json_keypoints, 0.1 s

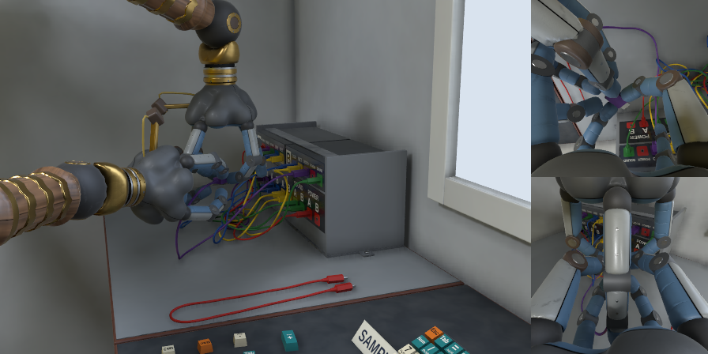R 579 133 971, 54 82 -17, 53 -49 -70, 30, tips 0 -24 179, 23 0 180, 0 25 179, -24 0 179. L 598 167 963, 0 0 -100, -84 54 0, 15, tips 0 17 162, 116 0 177, 0 -18 161, -115 0 177. Base. Camera 728 -830 1209, -5 97 -23, 100 5 -3
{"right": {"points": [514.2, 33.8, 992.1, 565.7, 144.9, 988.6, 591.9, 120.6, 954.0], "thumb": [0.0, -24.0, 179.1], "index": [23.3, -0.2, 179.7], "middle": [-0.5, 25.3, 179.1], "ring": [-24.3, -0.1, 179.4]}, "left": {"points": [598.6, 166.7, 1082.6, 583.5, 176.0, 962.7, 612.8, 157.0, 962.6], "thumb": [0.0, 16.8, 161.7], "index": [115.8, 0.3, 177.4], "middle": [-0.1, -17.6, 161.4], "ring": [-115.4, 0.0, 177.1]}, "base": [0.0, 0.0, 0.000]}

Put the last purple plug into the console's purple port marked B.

{"right": {"points": [514.9, 35.5, 991.9, 568.9, 144.3, 984.7, 589.9, 124.7, 957.0], "thumb": [0.0, -19.0, 179.1], "index": [16.3, -0.2, 179.2], "middle": [-0.5, 19.3, 179.1], "ring": [-18.3, -0.1, 178.9]}, "left": {"points": [598.4, 166.5, 1083.3, 589.3, 171.9, 963.3, 606.4, 160.8, 963.2], "thumb": [0.0, 11.7, 158.3], "index": [114.8, 0.3, 177.4], "middle": [-0.1, -9.1, 155.8], "ring": [-115.9, 0.0, 176.7]}, "base": [-0.1, 0.0, 0.000]}
